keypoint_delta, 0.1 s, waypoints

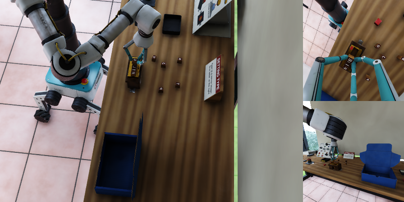R -40 1452 1018, -17 99 2, 98 17 -13, 14, tips 0 -27 199, 6 3 199, -5 3 200. Base. Camera 1568, 1 87 49, 100 -2 0

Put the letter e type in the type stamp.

R500508498513502499486497503t500508499i496495498m504495498 B500500500
